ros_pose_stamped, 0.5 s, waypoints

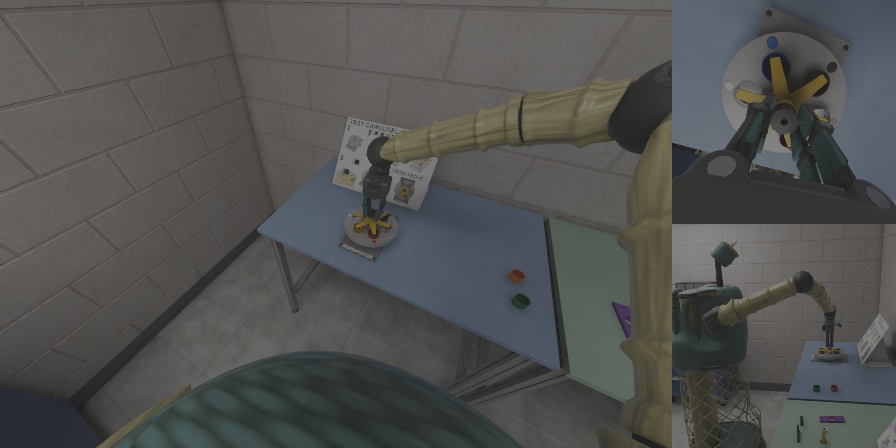R 744 109 907, 0 0 -100, -10 -99 0, 30. Camera 126 27 1465, 66 24 -71, 34 -94 0
pose: {position: {x: 0.7440, y: 0.1088, z: 0.9072}, orientation: {x: -0.999, y: 0.051, z: 0.000, w: 0.000}}
gripper: {position: 0.0299}

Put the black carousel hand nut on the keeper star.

pose: {position: {x: 0.7435, y: 0.1087, z: 0.9049}, orientation: {x: -0.839, y: 0.544, z: 0.001, w: 0.001}}
gripper: {position: 0.0187}
